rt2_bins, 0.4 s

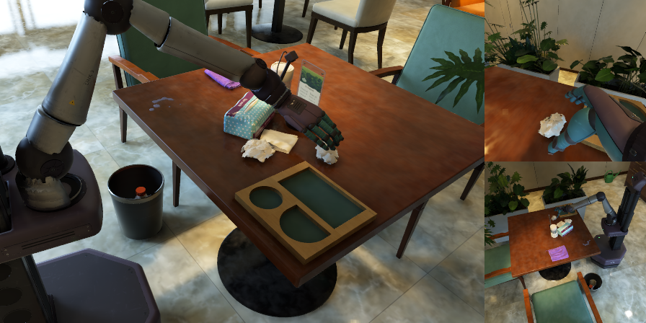R 707 -150 841, 58 -5 -81, 20 -96 20, 96, tips 15 -10 124, 21 103 125, 4 103 125, -13 104 122, -28 103 103. Base. Camera 86 -814 1402, 40 68 -61, 88 -46 7

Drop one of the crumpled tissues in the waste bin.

0 147 126 90 128 128 128 0 128 128 128 128 128 128 128 128 128 128 128 128 128 128 128 128 128 128
